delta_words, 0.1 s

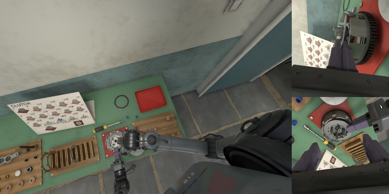R -128 793 28, -33 94 -1, -10 -5 -99, 94. L -192 926 -10, -29 20 94, 6 98 -19, 5. Base. Head -39 69. Camera 1774, 0 93 36, 100 0 0

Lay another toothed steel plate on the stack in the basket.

R right 0 L near 1 tipaway 0 open 3 B500500500
